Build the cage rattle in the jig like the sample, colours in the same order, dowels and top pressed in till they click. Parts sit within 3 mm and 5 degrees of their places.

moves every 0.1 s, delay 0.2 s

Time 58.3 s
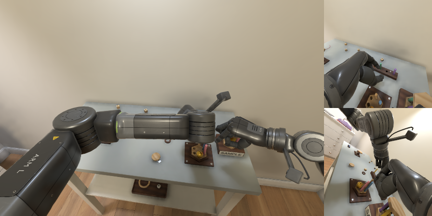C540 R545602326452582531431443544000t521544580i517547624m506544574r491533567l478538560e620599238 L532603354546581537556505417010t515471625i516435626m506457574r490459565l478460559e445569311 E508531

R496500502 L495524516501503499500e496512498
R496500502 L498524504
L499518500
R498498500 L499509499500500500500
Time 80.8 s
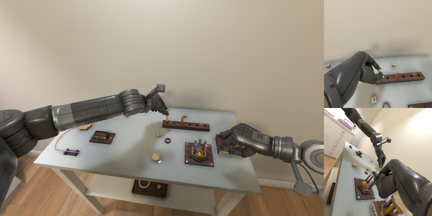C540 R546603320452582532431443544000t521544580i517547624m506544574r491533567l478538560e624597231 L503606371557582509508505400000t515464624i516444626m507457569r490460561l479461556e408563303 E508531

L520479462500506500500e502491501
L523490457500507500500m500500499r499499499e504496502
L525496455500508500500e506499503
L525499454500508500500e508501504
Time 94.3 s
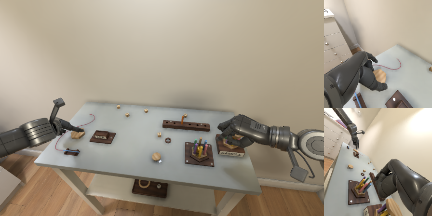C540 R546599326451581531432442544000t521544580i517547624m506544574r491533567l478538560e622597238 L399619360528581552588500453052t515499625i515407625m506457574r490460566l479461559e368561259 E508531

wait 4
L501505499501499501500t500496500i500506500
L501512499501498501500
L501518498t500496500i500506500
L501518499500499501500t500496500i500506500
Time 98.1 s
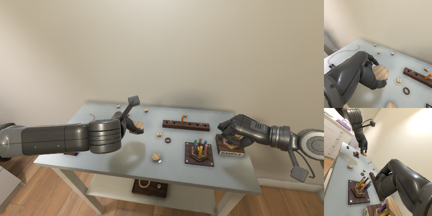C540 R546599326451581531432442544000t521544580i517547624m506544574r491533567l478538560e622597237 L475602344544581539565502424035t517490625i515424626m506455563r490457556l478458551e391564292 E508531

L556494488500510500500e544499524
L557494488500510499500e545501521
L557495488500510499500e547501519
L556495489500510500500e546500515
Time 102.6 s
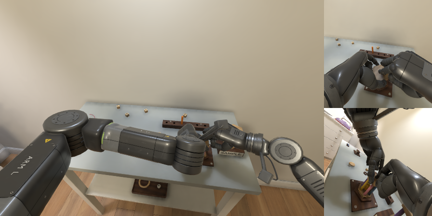C540 R537610331449580533433439543000t521544580i516557627m506544574r491533567l478538560e614605242 L533611333554581524538502408035t517489625i515424626m506455563r490457556l478458551e439572311 E508531

R493490506
hold
hold
hold
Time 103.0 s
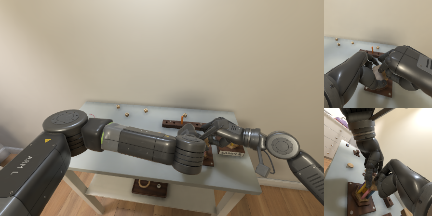C540 R534608333450581532432441544000t521544580i517547624m506544574r491533567l478538560e613604245 L533611333554581524538502407035t517490625i515424626m506455563r490457556l478458551e439571310 E508531

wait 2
R498499499
hold
R497499499
hold
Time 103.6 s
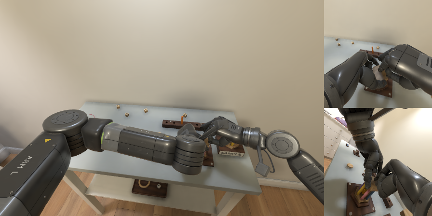C540 R534607333451581532432441544000t521544580i517547624m506544574r491533567l478538560e613604245 L532611333554581524538502408035t517490625i515424626m506455563r490457556l478458551e439571311 E508531

hold
R499498500
hold
R500496499 Lt499494500i500506499
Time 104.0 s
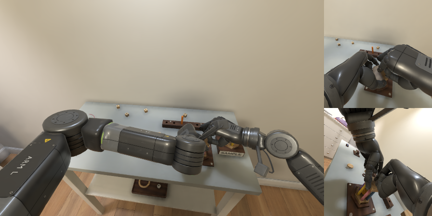C540 R534607333450581532432441544000t521544580i517547624m506544574r491533567l478538560e613604245 L532611333554581524538502408035t517490625i515424626m506455563r490457556l478458551e439571311 E508531

R500491498 Lt500499500i500501500
R502487497e506492501 Lt500501500i500499500
R505487496 Lt500501500i500498500e500496500
R507489494 Lt500502500i500498500
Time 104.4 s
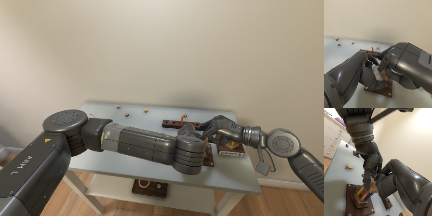C540 R534605333450581532432441544000t521544580i517547624m506544574r491533567l478538560e613604246 L532611333554581524538502408037t517491625i515423626m506455563r490457556l478458551e439571311 E508531

R508492493 Lt500502500i500497500
R508496493 Lt499508500i500489500m500501504r500501504l500501503
R509497494 L499498499t499512500i500484500m500500506
R508496494 L499495499t499513500i500484500m500500506r500502507l501502506
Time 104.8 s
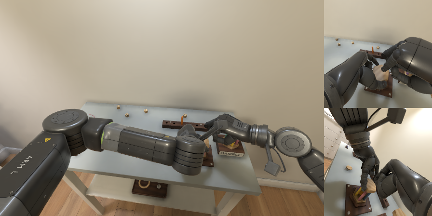C540 R537602331451581532432441544000t521544580i517547624m506544574r491533567l478538560e616601244 L532611333554581524538502408041t517493625i515420626m506455563r490457556l478458551e439571311 E508531

R508496493 L499489499t499507500m500500506l500501503
R508496493 L498483499t499501500m500501505r500499503l500500503
R508496493 L496477498r500500502l500500502
R508496493 L489476497m500500502r500500502
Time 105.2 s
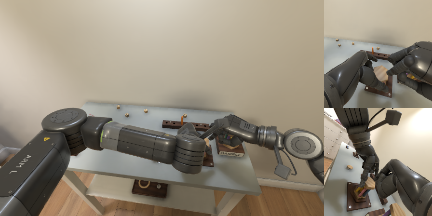C540 R541601328450581532432441544000t521544580i517547624m506544574r491533567l478538560e619599241 L532609333554581524538502408063t515507625i515402626m506456571r490459563l478460556e439570311 E508531

R508495493 L478478497e479487500
R509493493 L467482496l501500501e468487498
R511491492500500499500 L460482496r500501501e462488495
R513489490 L458481495e459490492
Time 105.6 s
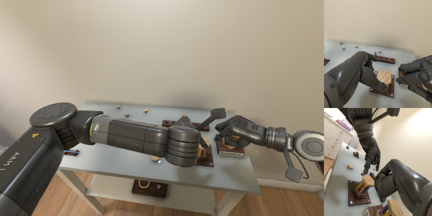C540 R545600326450581532432441544000t521544580i517547624m506544574r491533567l478538560e621598238 L527600332554581524538502408061t515505625i515402626m506456574r490459565l478460558e435566311 E508531

R514488490 L458481495l500501501e458490489
R513490491 L461482495e460490488
R510492492499500499500 L465484496e464491487
R508494494 L473488497e472493489
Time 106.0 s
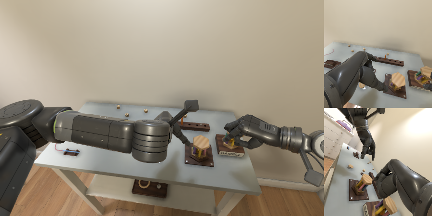C540 R551596323451581532432442544000t521544580i517547624m506544574r491533567l478538560e624595234 L510593330554581524538502408061t515505625i515402626m506456574r490460566l479461559e419561308 E508531

R505494496 L481491498
R503497497 L488495498
R501497498
L498498499
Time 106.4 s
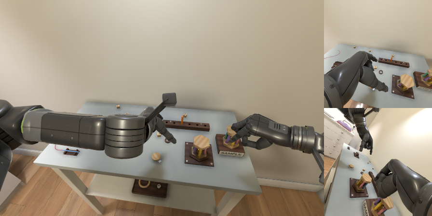C540 R554593320452582531431443544000t521544580i517547624m506544574r491533567l478538560e627592231 L501589329554581524538502408061t515505625i515402626m506456574r490460566l478461560e407558304 E508531

hold
L499499499
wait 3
R495503503
R490509508
R482516515
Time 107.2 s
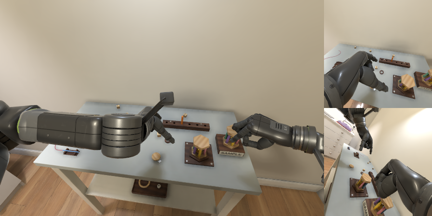C540 R554593320452582531431443544000t521544580i517547624m506544574r491533567l478538560e627591231 L500588329554581524538502408061t515505625i515402626m506456574r490460566l478461560e406558303 E508531

R476520521
R472522524
R472521523
R481517516
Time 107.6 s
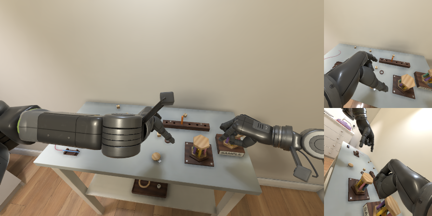C540 R547600327452582531431443544000t521544580i517547624m506544574r491533567l478538560e622596237 L500588329554581524538502408061t515505625i515402626m506456574r490460566l478461560e406558303 E508531

R490512507
R497508501
R500507499
R503509497
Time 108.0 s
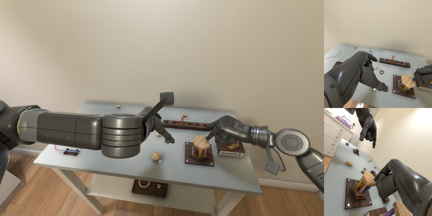C540 R540607333452582531431443544000t521544580i517547624m506544574r491533567l478538560e616602244 L500588329554581524538502408061t515505625i515402626m506456574r490460566l478461560e406558303 E508531

R506511495
R507511494
R505512495
R503511497
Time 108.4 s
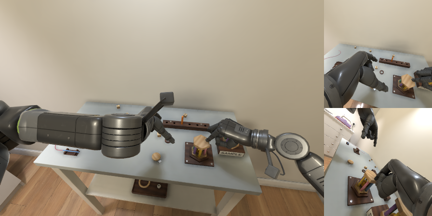C540 R542610332451581532432442544000t521544580i517551625m506544574r491533567l478538560e616603242 L500588329554581524538502408061t515505625i515402626m506456574r490460566l478461560e406558303 E508531

R501509499
R497505502
R494500504
R492494505
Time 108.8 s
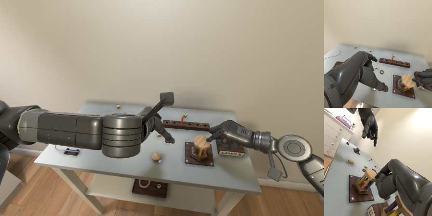C540 R543610332451581532432441544000t521544580i516555627m506544574r491533567l478538560e617604241 L500588329554581524538502408061t515505625i515402626m506456574r490460566l478461560e406558303 E508531

R494488504
R501481497
R510475488e513485493
R520474480e519482483
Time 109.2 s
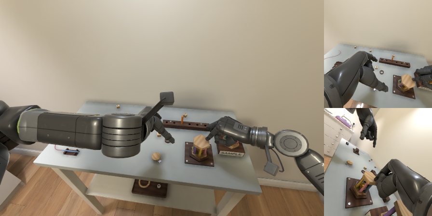C540 R540607333452582531431443544000t521544580i517547624m506544574r491533567l478538560e615603243 L500588329554581524538502408061t515505625i515402626m506456574r490460566l478461560e406558303 E508531

R525476475e521481476
R527478473
R525479475
R516486484
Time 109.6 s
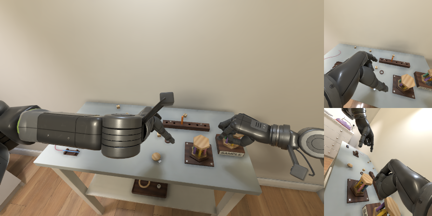C540 R548598325452582531431443545000t521544580i517547624m506544574r491533567l478538560e622596238 L500588329554581524538502407061t515505625i515402626m506456574r490460566l478461560e406558303 E508531

R506494493
hold
hold
hold
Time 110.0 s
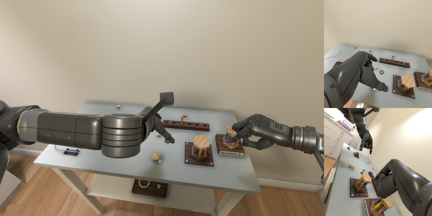C540 R554593320452582531431443544000t521544580i517547624m506544574r491533567l478538560e627591231 L500588329554581524538502408061t515505625i515402626m506456574r490460566l478461560e406558303 E508531

hold
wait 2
R493503504
R484509509
R471515516
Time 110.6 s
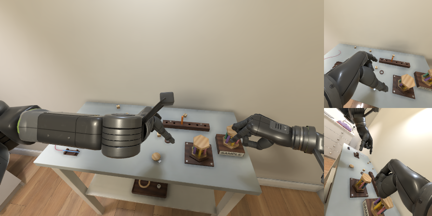C540 R554593320452582531431443544000t521544580i517547624m506544574r491533567l478538560e627591231 L500588329554581524538502408061t515505625i515402626m506456574r490460566l478461560e406558303 E508531

R460520522
R454521525
R455521524
R469517516
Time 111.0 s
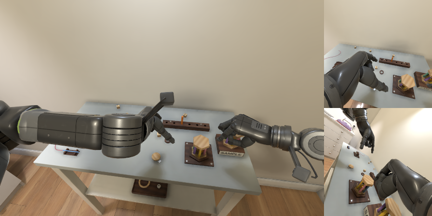C540 R544599326452582531431443544000t521544580i517547624m506544574r491533567l478538560e621597239 L500588329554581524538502408061t515505625i515402626m506456574r490460566l478461560e406558303 E508531

R484513508
R495509502
R499508499
R502509497
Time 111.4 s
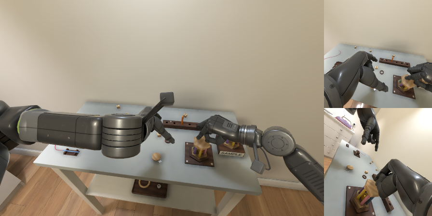C540 R531607333452582531431443544000t521544580i517547624m506544574r491533567l478538560e613603248 L500588329554581524538502408061t515505625i515402626m506456574r490460566l478461560e406558303 E508531

R504511495
R504511495
R503512496
R502511497
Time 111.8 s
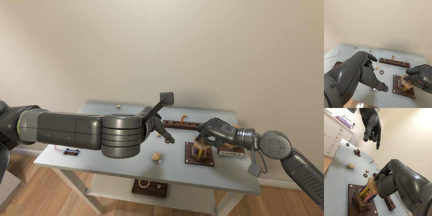C540 R531609333451581532432442544000t521544580i517549625m506544574r491533567l478538560e613605246 L500588329554581524538502408061t515505625i515402626m506456574r490460566l478461560e406558303 E508531

R501509498
R498505501
R496500503
R495494504
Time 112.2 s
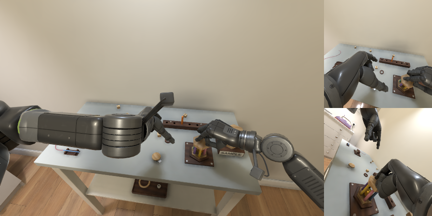C540 R533610333451581532432441544000t521544580i516554626m506544574r491533567l478538560e613605245 L500588329554581524538502408061t515505625i515402626m506456574r490460566l478461560e406558303 E508531

R496488503
R506481497
R518475488
R533475479
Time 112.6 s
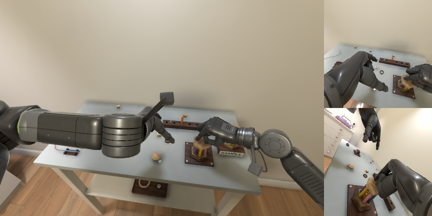C540 R531608334452582531431443544000t521544580i517547624m506544574r491533567l478538560e612604248 L500588329554581524538502408061t515505625i515402626m506456574r490460566l478461560e406558303 E508531

R541476474e528478468
R545478473e528475464
R543479474
R527486483
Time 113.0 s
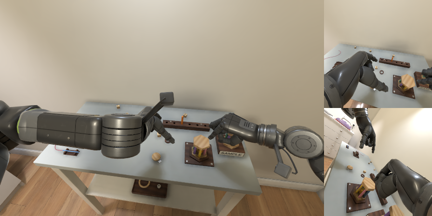C540 R542599327452582531431443545000t521544580i517547624m506544574r491533567l478538560e621598240 L500588329554581524538502407061t515505625i515402626m506456574r490460566l478461560e406558303 E508531

R510493493
R500499499
hold
hold
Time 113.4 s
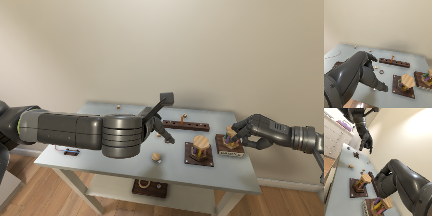C540 R554593321452582531431442544000t521544580i517547624m506544574r491533567l478538560e627591231 L500588329554581524538502408061t515505625i515402626m506456574r490460566l478461560e406558303 E508531

hold
hold
hold
hold
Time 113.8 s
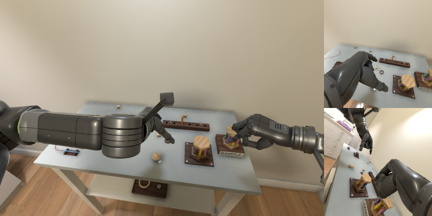C540 R554593320452582531431443544000t521544580i517547624m506544574r491533567l478538560e627591231 L500588329554581524538502408061t515505625i515402626m506456574r490460566l478461560e406558303 E508531

hold
hold
hold
hold
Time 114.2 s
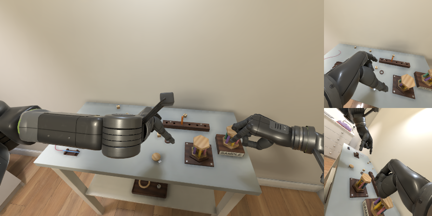C540 R554593320452582531431443544000t521544580i517547624m506544574r491533567l478538560e627591231 L500588329554581524538502408061t515505625i515402626m506456574r490460566l478461560e406558303 E508531

done
